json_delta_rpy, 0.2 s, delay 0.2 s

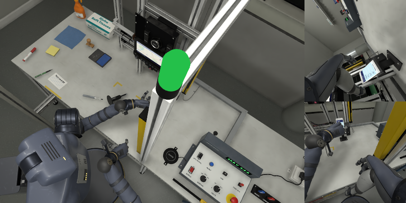R 281 137 151, -20 53 -82, 98 16 -14, 59, tips 15 -4 125, 15 97 126, 6 44 74, -10 40 66, -22 39 60. L 527 400 159, 72 67 -14, -69 72 -8, 86, tips 15 4 124, 24 -97 126, 6 -97 125, -10 -40 66, -22 -39 60. Camera 345 -106 1317, 13 38 -92, 99 -15 8

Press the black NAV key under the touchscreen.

{"left": {"grip": 0.66, "thumb": {"thumb_x": 44.3, "thumb_y": -58.3, "thumb_z": -21.0}, "index": {"index_x": 2.0, "index_y": -31.2, "index_z": -18.4}, "middle": {"middle_x": -1.0, "middle_y": -32.0, "middle_z": -7.9}, "ring": {"ring_x": -4.0, "ring_y": -26.9, "ring_z": 46.5}, "little": {"little_x": -4.2, "little_y": -8.0, "little_z": 29.9}}}
